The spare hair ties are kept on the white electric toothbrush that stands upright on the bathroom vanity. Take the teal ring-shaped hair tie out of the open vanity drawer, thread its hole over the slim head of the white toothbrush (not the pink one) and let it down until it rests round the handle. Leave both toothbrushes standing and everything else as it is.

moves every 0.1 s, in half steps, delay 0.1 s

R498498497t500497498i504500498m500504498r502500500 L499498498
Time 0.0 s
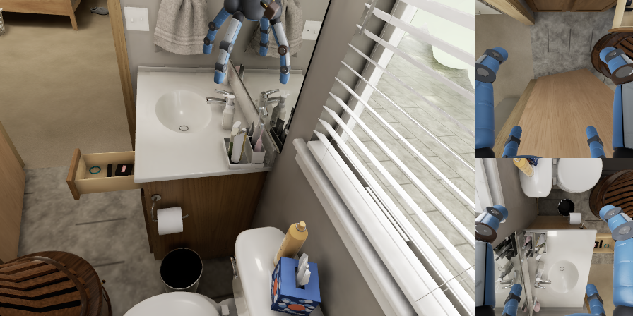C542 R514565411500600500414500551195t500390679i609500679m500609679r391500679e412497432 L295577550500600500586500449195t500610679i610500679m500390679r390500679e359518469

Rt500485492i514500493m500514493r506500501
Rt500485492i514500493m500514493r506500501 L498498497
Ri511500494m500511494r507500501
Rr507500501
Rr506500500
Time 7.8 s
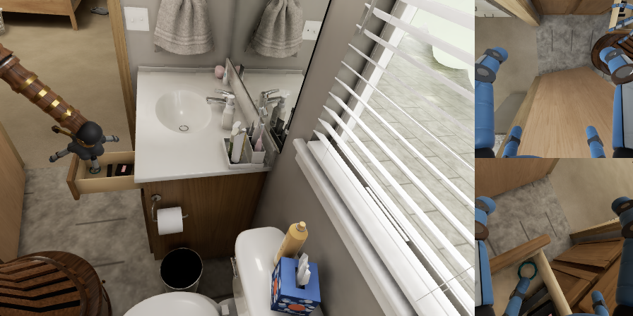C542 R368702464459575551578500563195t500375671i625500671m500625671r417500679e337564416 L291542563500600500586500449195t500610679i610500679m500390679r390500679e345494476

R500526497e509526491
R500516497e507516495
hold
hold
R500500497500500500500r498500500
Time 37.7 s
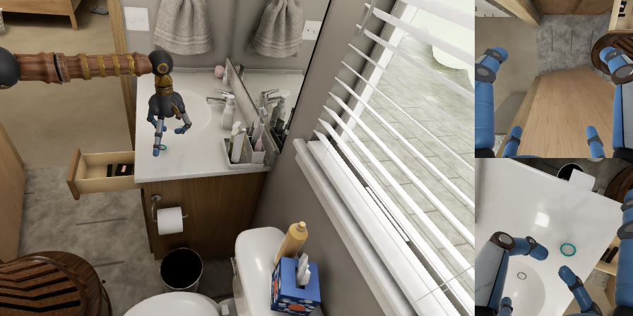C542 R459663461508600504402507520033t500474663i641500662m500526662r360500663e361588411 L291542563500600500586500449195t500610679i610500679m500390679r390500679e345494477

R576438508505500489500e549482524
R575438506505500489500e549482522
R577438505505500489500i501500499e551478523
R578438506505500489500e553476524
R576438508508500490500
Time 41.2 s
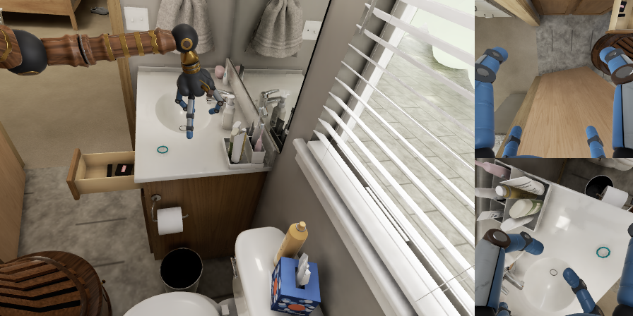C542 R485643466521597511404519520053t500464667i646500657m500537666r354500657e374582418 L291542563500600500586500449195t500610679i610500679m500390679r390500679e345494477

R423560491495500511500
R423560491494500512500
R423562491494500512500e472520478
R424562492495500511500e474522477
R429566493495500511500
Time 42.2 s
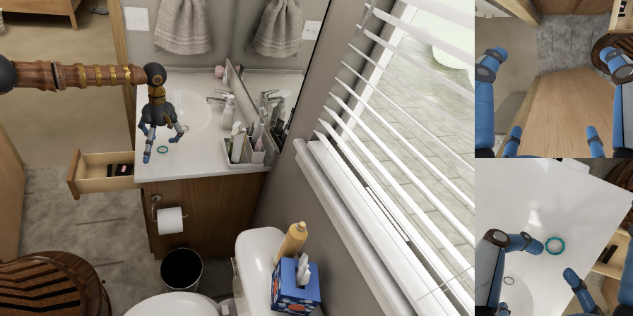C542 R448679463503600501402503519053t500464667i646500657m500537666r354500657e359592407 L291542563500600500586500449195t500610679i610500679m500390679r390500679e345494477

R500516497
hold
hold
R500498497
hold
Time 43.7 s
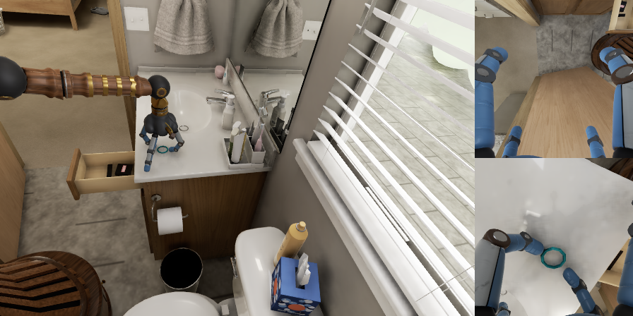C542 R448690463500600500402500520053t500464667i646500657m500537666r354500657e363594406 L291542563500600500586500449195t500610679i610500679m500390679r390500679e345494477

R500508497
R499506496
R499504496t500499501
Rm500500501
Rt500499500
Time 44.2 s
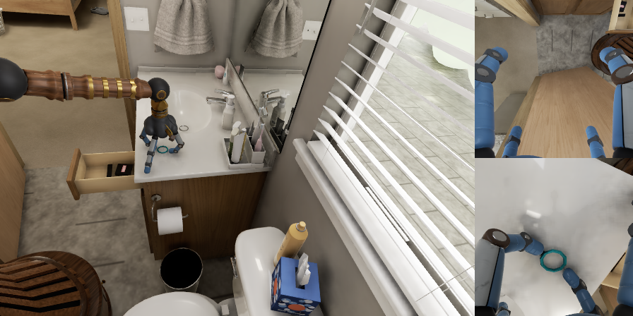C542 R448692463500600500402500519052t500464666i646500657m500536666r354500657e364595406 L291542563500600500586500449195t500610679i610500679m500390679r390500679e345494477

Rt500499500
Rt500501498m500497497
R502508496t500505497m500495497
R502512496
Rm500496499
Rm500495501
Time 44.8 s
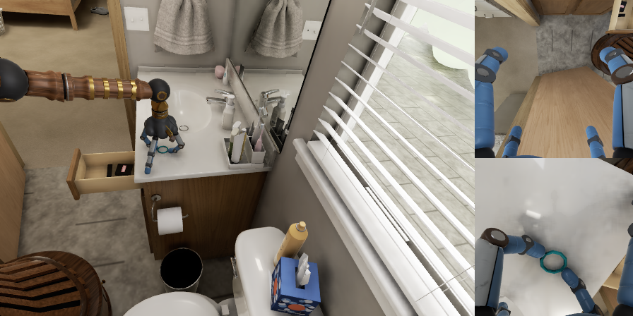C542 R448693463500600500402500519043t500469662i646500657m500532662r354500657e364595406 L291542563500600500586500449195t500610679i610500679m500390679r390500679e345494477

Rm500496501
Rt500500501i499500501m500496498
Ri496500503m500498498r502500502
Rt500503498i495500504m500495498r503500503
R499502496t500502499i495500504m500496499r504500503
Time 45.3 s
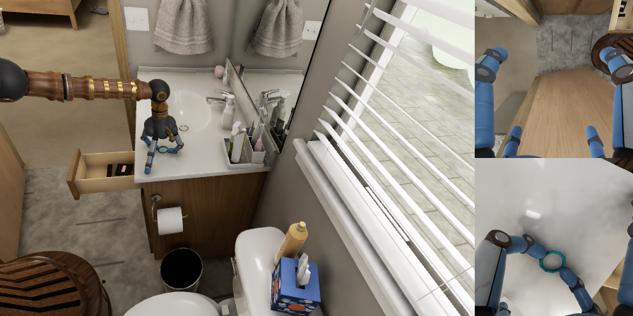C542 R448693463500600500402500519039t500470662i645500658m500528661r354500658e365595406 L291542563500600500586500449195t500610679i610500679m500390679r390500679e345494477

R499496496i497500503
R499486496i497500503m500498500r503500502
R499480498t500502500i495500504m500498500r507500505
R499480498t500503499i492500506r507500506
Ri492500506m500497499r508500506
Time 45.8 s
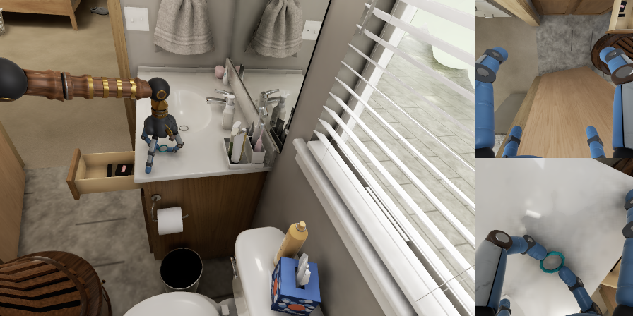C542 R448691463500600500402500520035t500471661i639500663m500526661r360500663e363595406 L291542563500600500586500449195t500610679i610500679m500390679r390500679e345494477

R500496497i492500505r508500505
Rt500501500i493500504r506500504
Rr506500503
Rr503500502
Ri502500499m500499500r500499500
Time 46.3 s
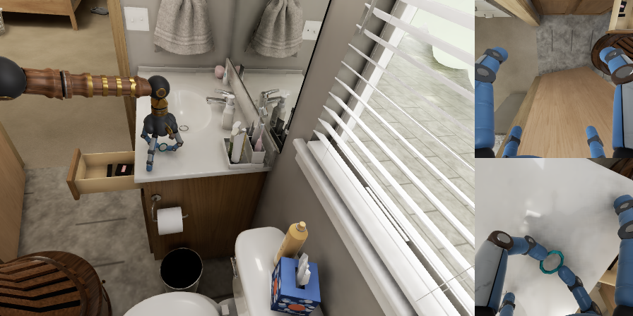C542 R448690463500600500402500519032t500472661i627500671m500524661r371500670e363594406 L291542563500600500586500449195t500610679i610500679m500390679r390500679e345494477

Ri504500498r496500498
R498498497i505500497r496500497
Ri504500497r495500497
R500498497i504500497r495500497
Rt500500501i505500497m501500500r495500496
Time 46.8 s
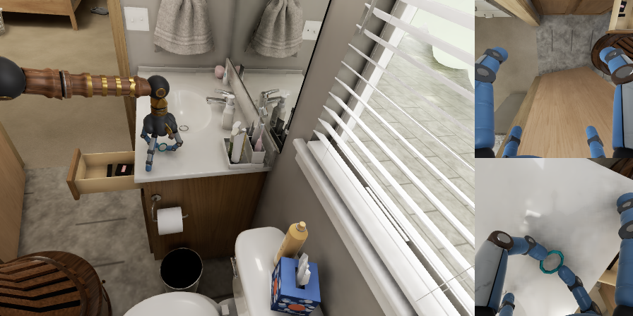C542 R448690463500600500402500519032t500472662i632500668m500524662r369500669e363594406 L291542563500600500586500449195t500610679i610500679m500390679r390500679e345494477

Ri505500497r496500497
R500494497i505500497m500500501r495500496
R500486497i504500497r495500497
R500480497r496500497
R499476498i503500497m500502500
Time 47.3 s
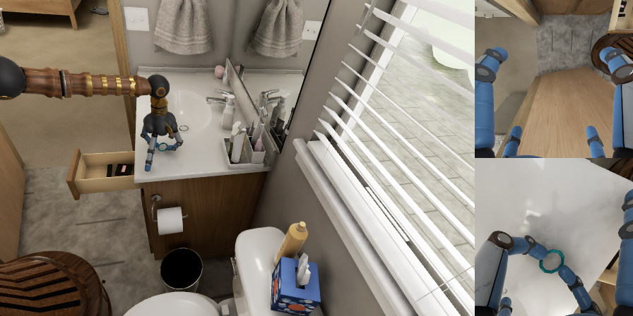C542 R448688463500600500402500519033t500472663i640500663m500525663r361500663e362594406 L291542563500600500586500449195t500610679i610500679m500390679r390500679e345494477

R499478498i504500496m500499499r498500498
hold
hold
hold
Ri506500495m500499500
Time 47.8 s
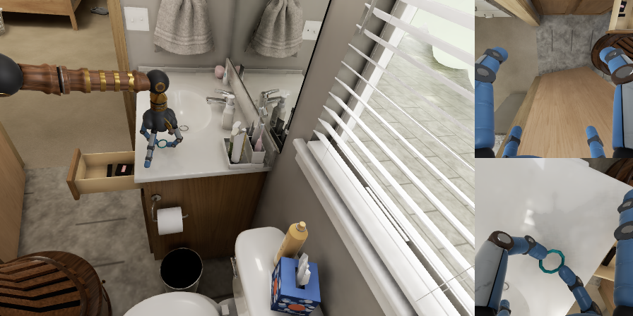C542 R448684463500600500402500519034t500472663i638500664m500525663r358500661e361592407 L291542563500600500586500449195t500610679i610500679m500390679r390500679e345494477

R500494497
R503476498
R509454499502500496500e498494504
R519436499503500493500
R529428499504500492500
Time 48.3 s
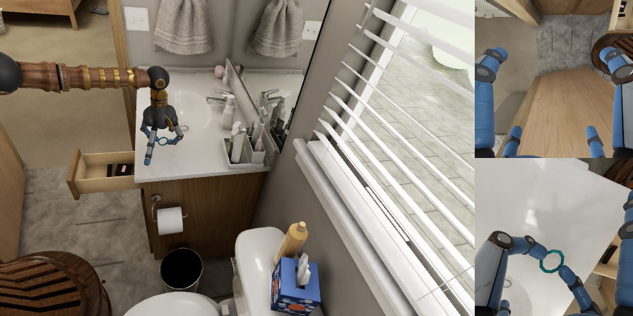C542 R449679463502600501402501520034t500472663i642500661m500525663r357500660e360592407 L291542564500600500586500449195t500610679i610500679m500390679r390500679e345494477

R546424502506500491500
R563426502505500489500
R574432502503500490500
R578436504503500490500e547482525
R578436504505500489500e548484523
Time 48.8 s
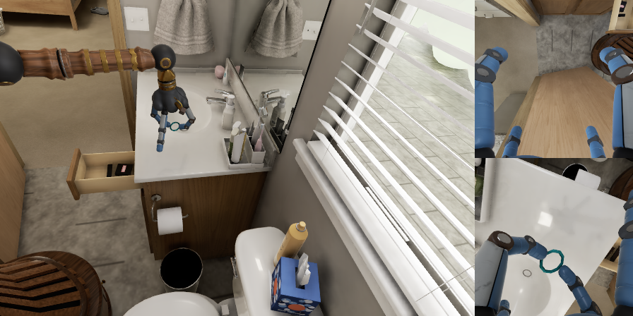C542 R463660464510599505402509520034t500472663i643500661m500525663r357500660e363586412 L291542563500600500586500449195t500610679i610500679m500390679r390500679e345494477

R577436502505500489500e548480523
R577436502506500491500e549476524
R577438502506500491500e551476523
R577438502505500489500
R578438504506500488500
